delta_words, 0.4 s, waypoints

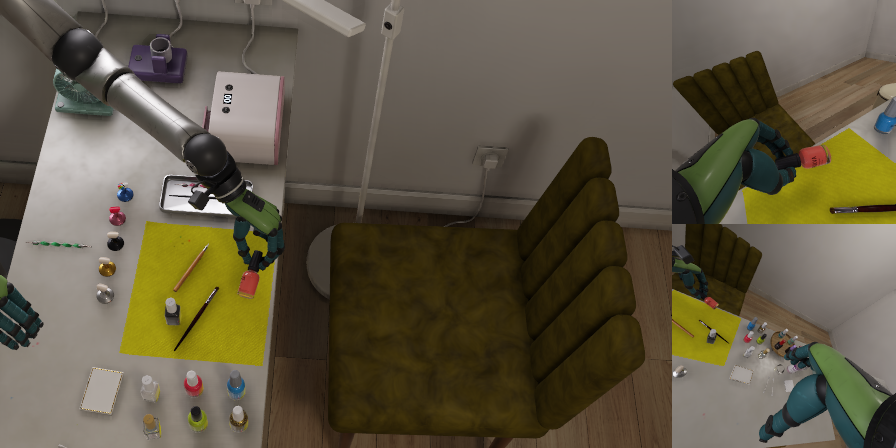R -415 1204 552, 0 100 0, 92 0 -39, 96, tips 15 -12 123, 21 106 124, 4 106 125, -13 107 122, -28 104 102. L -54 1435 774, -4 92 -40, -98 4 20, 13, tips 15 -32 124, 23 -60 125, 7 -59 125, -10 -43 56, -22 -41 51. Camera 1509, 6 86 51, 100 -6 0

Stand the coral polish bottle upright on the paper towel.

R right 0 L left 48 up 30 near 6 tipaway 25 cw 6 tipright 11 close 13t502486496i499508498m499506497r500500500l500500500
